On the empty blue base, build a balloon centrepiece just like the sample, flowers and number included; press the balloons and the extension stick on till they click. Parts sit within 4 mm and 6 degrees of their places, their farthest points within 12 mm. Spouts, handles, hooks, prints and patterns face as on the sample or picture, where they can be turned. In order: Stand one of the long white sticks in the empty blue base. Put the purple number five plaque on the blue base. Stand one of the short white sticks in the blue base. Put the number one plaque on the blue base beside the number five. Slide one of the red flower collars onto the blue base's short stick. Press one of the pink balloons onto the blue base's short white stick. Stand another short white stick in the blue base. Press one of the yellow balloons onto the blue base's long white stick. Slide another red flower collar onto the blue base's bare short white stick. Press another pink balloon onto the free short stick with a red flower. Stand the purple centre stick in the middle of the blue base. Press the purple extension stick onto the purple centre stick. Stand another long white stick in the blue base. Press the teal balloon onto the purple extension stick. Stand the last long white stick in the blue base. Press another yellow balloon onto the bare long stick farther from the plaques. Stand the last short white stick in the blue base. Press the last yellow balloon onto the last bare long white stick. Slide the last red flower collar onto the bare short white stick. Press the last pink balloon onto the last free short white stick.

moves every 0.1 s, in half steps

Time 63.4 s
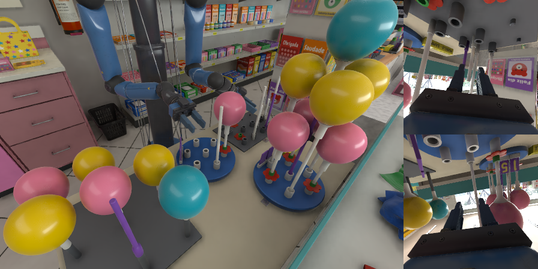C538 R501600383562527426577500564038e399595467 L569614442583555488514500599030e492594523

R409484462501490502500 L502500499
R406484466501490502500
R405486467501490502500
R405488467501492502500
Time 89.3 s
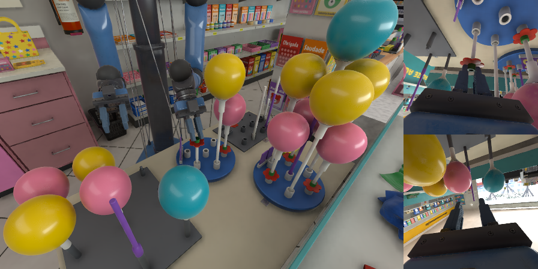C538 R448576350536526411593500537038e398595469 L503600368525577441592500540016e495588474

L500512500
L500506500
hold
L500500500
hold
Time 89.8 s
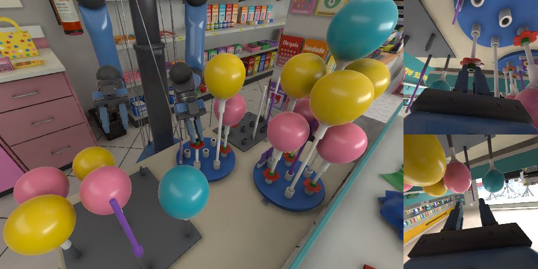C538 R448576350536526411593500537038e398595469 L503602368525577441592500540016e495589475

L500502500
L500518500
L500540500
L501554502
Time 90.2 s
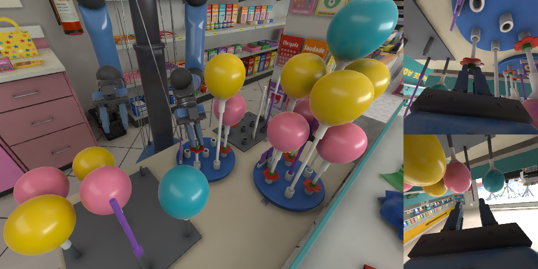C538 R448576350536526411593500537038e398595469 L503608367525577441592500540016e495589476

L501560502
L500560500
L500556500
L499544503
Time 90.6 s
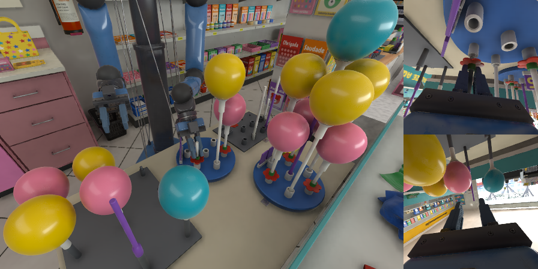C538 R448576350536526411593500537038e398595469 L503621368526577441592500540016e495590480

L499530503
L500514500
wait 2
L500502500
L500502500500500500517
hold
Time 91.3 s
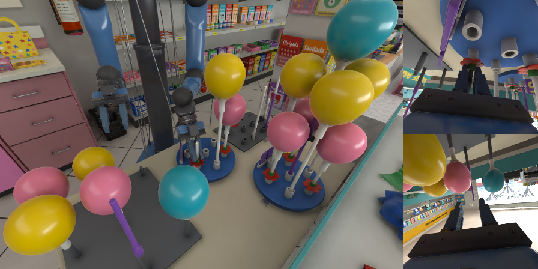C538 R448576350536526411593500537038e398595469 L503624368525577441592500540016e495591481

hold
hold
hold
hold
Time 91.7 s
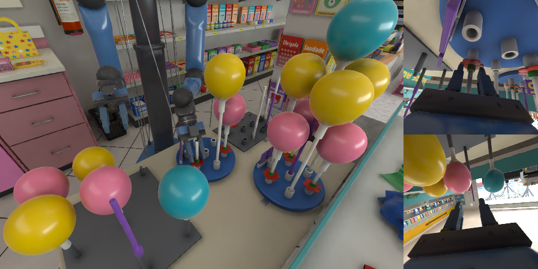C538 R448576350536526411593500537038e398595469 L503624368525577441592500540033e495591481

hold
hold
R503510493500506500500 L494490513500500500496
R508524486500514500500 L489482528
R511536479503522501500 L489478544500498500500
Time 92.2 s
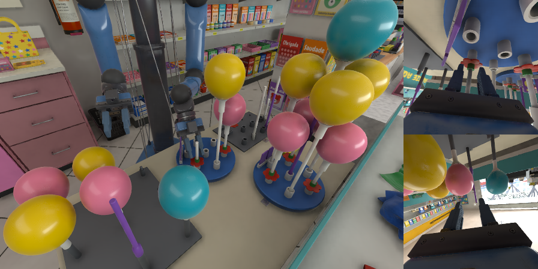C538 R449580348529527408595500530038e398595468 L501621372526577441592500540033e495592483

R512546474503528501500 L498474555498494501500
R513552471503532501500 L529478562496486498500
R515556470503534501500 L561484566495480496500
R512556469503534501500 L580490566492476495500
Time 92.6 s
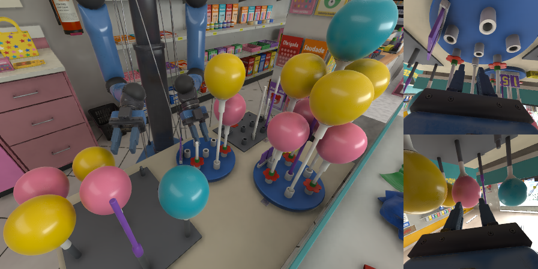C538 R452592341506529404600500506038e402595461 L510617386534574442586500550029e497594495

R509556469503534501500 L586492565492472495500
R509558469503536501500 L586490565492472495500
R509560469503536498500 L584490566491474494500
R509560469503534498500 L584490566493474493500
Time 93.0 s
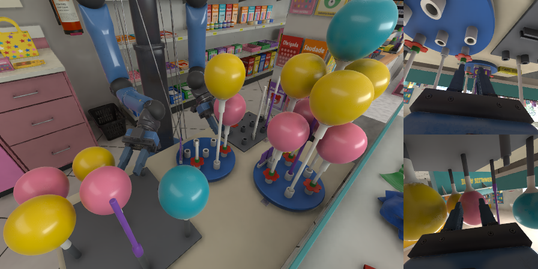C538 R455605334480531407598500479038e412592451 L529615401548569446574501567029e498595509

R510558470503534498500 L586490567493472493500
R505548469503532498500 L583490567493472493500
R500536469503526501500 L583488567495474491500
R498522473503520501500 L586488567495474491500
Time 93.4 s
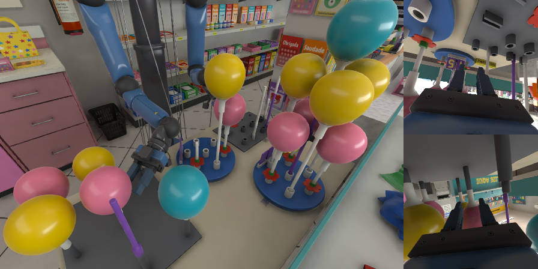C538 R456615327460532414591500458038e425586438 L548613416562564454559501581029e496594518

R495512480502514499500 L584488566495472491500
R497506490502508499500 L586488565497472490500
R499502498 L587488562497474490500
L583488555498476492500
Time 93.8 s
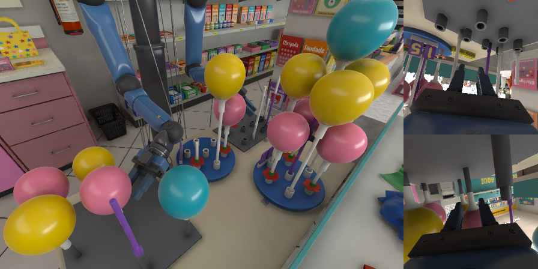C538 R455616325455532417588500453038e429582433 L564610429573559464544500590029e492594522

L573490547498478492500
L558492533499484494500
L541494522498488497500
L522498513
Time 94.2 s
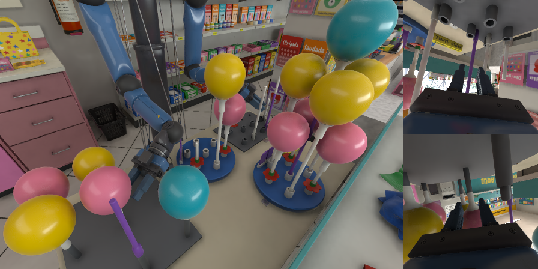C538 R455616325456533417588500453038e429583433 L578609438579555474531500595029e491594520

L507500503
hold
hold
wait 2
R492504486
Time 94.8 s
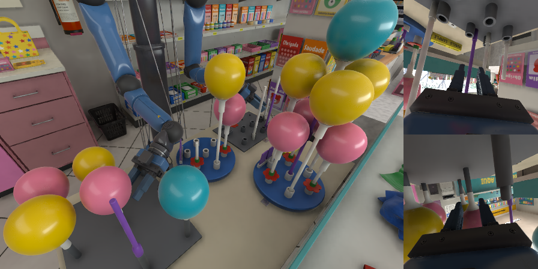C538 R455616325456533417588500453038e429583433 L578609438579555474531500595029e491594520

R485510472
R479514461
R478516460
R482512467
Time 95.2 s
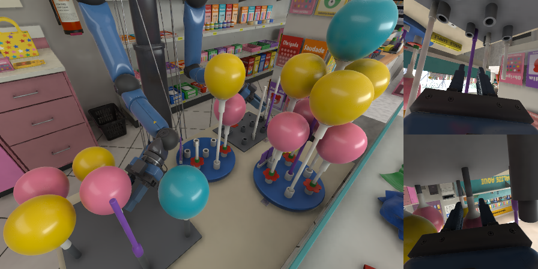C538 R451619317455533417588500453038e429580427 L578609438579555474531500595029e491594519

R486508478
R491504489
hold
hold
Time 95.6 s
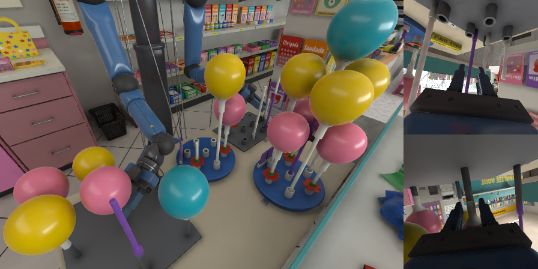C538 R449620314456533417588500453038e429578425 L578609438579555474531500595029e491594519

hold
hold
R500498500500500500462
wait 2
R501500502
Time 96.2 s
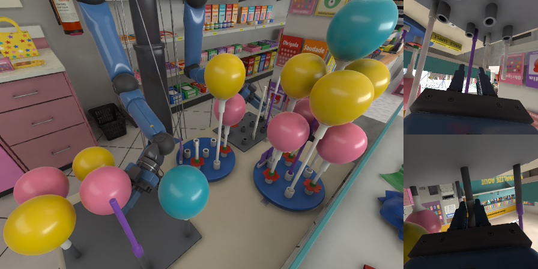C538 R449620314456533416588500453017e429578425 L578609438579555474531500595029e491594519

hold
hold
hold
hold
R500482500
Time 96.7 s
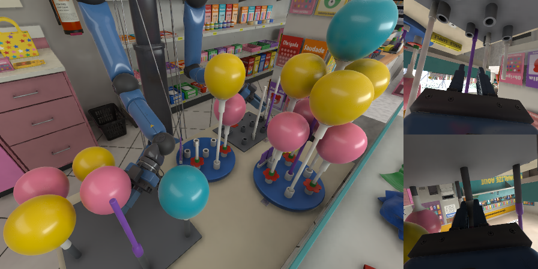C538 R449620314456533416588500453016e430578425 L578609438579555474531500595029e491594519

R502464503
R514452515500494500500
R529448529500488500500
R546450545500480500500
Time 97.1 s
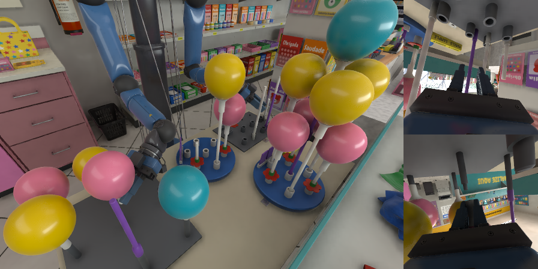C538 R454609319461533414591500459016e427582430 L578609438579555474531500595029e491594519

R561454559502474499500
R568460566502472499500
R571466567500472500500
R573472570500472500500
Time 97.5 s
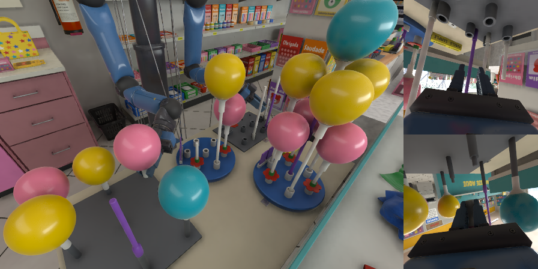C538 R469601334481534408598500480016e423588442 L578609438579555474531500595029e491594520

R576476571500472500500
R575480569497472499500
R576484571497472499500
R576488571497474499500
